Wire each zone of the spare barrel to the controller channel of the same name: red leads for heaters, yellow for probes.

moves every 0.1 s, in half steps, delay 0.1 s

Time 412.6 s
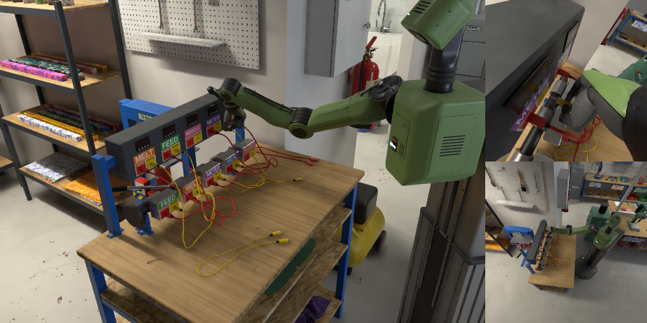C528 R484658615468595497554520582000t519536606i519556608m507545563r490544555e552636579

hold
hold
hold
hold
R500500500
R502500501
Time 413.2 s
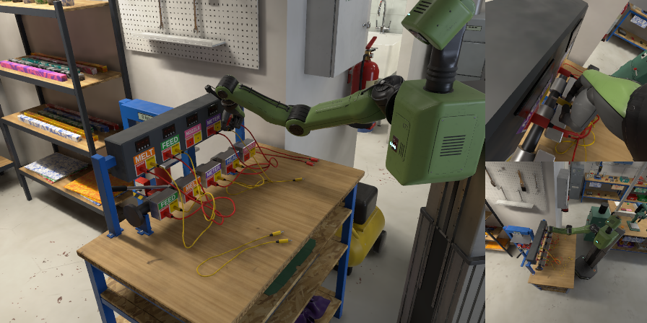C528 R482658615470595493556524579000t518536606i519556608m507545563r490544555e549633578

hold
hold
hold
R494498501500492500500
R489498501500486500500
R490498503
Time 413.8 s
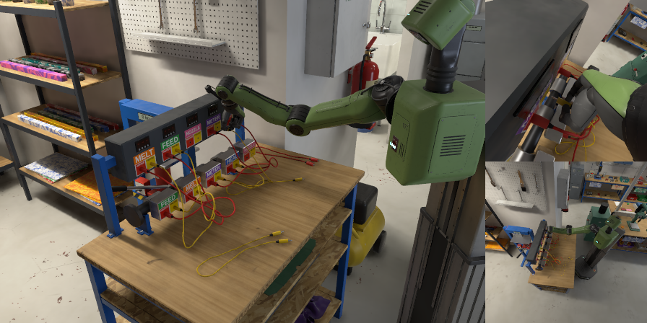C528 R482658615470595492555524580000t518536606i519556608m507545563r490544555e549633578

hold
hold
hold
hold
hold
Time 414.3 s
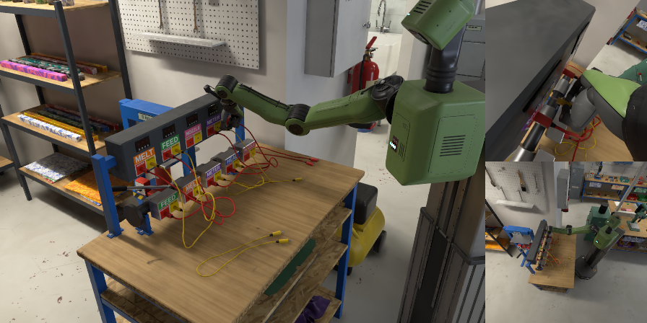C528 R481658616470595491551524583000t518536606i519556608m507545563r490544555e549632578

R502500497512486501500
R509498492522474504500
R522502479530464503500t501523485i506476479
R531508466533460503500
R544520450531460499500
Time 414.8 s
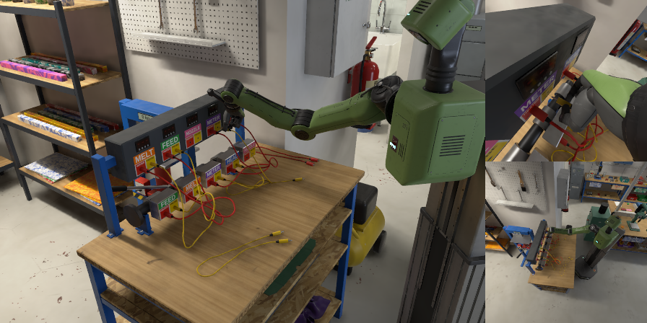C528 R483658614469595499537513592000t518536606i519556608m507545563r490544555e556640580

R550530440524462496500
R552540437518466494500
R549546437512470494500
R546550437507472495500
R544552438502474494500
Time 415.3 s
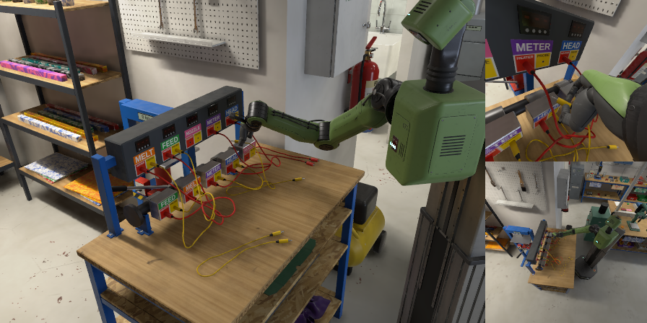C528 R495665602470595509507492599000t518536606i519556608m507545563r490544555e577653585

R542554439499474494500
R541554438498474496500
R542554436497472498500
R542554436496472499500
R542554439493472499500
